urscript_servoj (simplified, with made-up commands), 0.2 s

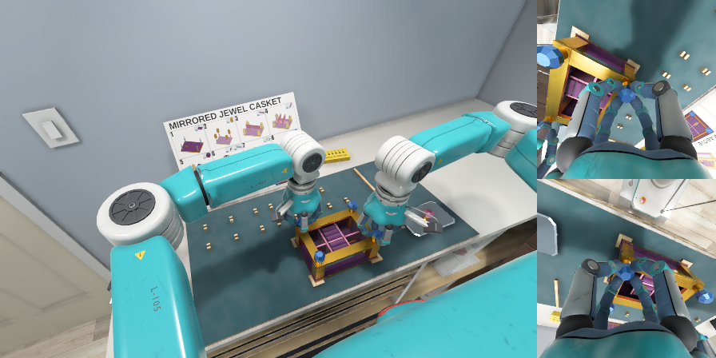R joints 85 45 -64 127 -85 96 -147, 327 -113 115, 0 0 -100, 41 91 -1, 19, tips 0 -17 122, 16 0 123, 0 15 122, -16 0 122. L joints 97 32 -76 96 -82 88 157, 427 33 113, 0 0 -100, 27 96 0, 19, tips 0 16 122, 16 0 123, 0 -16 123, -16 0 123. Torso joints 359. Base. Camera 93 191 611, 71 -19 -68, -33 -94 -9
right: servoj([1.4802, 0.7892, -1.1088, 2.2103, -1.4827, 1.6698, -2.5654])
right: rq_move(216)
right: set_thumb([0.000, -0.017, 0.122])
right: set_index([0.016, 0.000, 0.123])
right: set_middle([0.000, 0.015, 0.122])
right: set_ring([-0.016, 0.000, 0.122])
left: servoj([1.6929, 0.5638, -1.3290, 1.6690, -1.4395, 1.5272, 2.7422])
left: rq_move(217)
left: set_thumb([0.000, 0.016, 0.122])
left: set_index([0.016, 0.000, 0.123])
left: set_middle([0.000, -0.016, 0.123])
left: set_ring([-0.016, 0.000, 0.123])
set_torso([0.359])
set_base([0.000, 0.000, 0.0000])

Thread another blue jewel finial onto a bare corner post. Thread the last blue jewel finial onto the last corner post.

right: servoj([1.4785, 0.7879, -1.1102, 2.2178, -1.4880, 1.6662, -2.5578])
right: rq_move(246)
right: set_thumb([0.000, -0.002, 0.114])
right: set_index([-0.005, -0.004, 0.112])
right: set_middle([-0.001, -0.003, 0.111])
right: set_ring([0.005, -0.004, 0.111])
left: servoj([1.6926, 0.5640, -1.3292, 1.6693, -1.4386, 1.5275, 2.7421])
left: rq_move(246)
left: set_thumb([0.000, 0.002, 0.115])
left: set_index([-0.007, 0.000, 0.109])
left: set_middle([0.000, 0.007, 0.110])
left: set_ring([0.007, 0.000, 0.110])
